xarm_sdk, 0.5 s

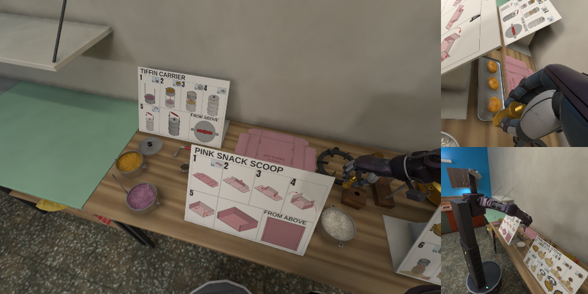R 388 -414 224, -1 10 -100, 78 62 5, 11, tips 12 28 104, 19 52 105, 5 52 105, -9 36 47, -18 35 43. Base. Camera 125 -6 757, 62 -5 -78, -8 -100 0
arm.set_servo_cartesian([388.0, -413.8, 224.4, 176.9, -4.7, 128.6])
arm.set_gripper_position(116)
arm.move_thumb(11.8, 28.2, 103.5)
arm.move_index(19.3, 51.6, 104.6)
arm.move_middle(4.7, 52.0, 104.7)
arm.move_ring(-8.9, 36.0, 47.1)
arm.move_little(-18.2, 34.6, 43.0)
base.move(0.0, 0.0, 0.0)

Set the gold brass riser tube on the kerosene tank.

arm.set_servo_cartesian([388.0, -415.8, 223.6, 176.9, -4.8, 128.6])
arm.set_gripper_position(0)
arm.move_thumb(11.9, 39.2, 99.7)
arm.move_index(18.7, 46.0, 102.6)
arm.move_middle(5.4, 45.7, 102.6)
arm.move_ring(-9.1, 36.3, 47.0)
arm.move_little(-17.6, 33.9, 43.7)
base.move(0.1, -67.2, -0.1)
